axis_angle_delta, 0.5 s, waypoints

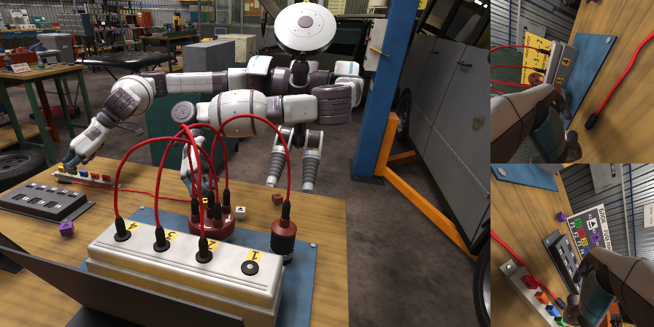R 821 -619 78, 3 -62 -79, 100 3 1, 14, tips 24 34 133, 26 83 136, 9 55 92. L 790 -152 54, -2 63 -78, -100 -4 0, 14, tips 24 -34 133, 26 -82 135, 9 -54 93. Base. Camera 1451 140 536, -85 -25 -47, -29 96 2

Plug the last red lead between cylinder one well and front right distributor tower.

right position: -0.1 -1.0 -1.6; rotation: -0.97 0.18 0.13 2.2; gripper: 1.5; thumb: 0.0 0.0 0.0; index: 0.0 0.0 0.0; middle: 0.0 0.0 0.0
left position: 0.3 -1.7 -1.9; rotation: 0.97 0.02 -0.26 2.7; gripper: 1.4; thumb: 0.0 0.0 0.0; index: 0.0 0.0 0.0; middle: 0.0 0.0 0.0
base: 0.0 0.0 0.0
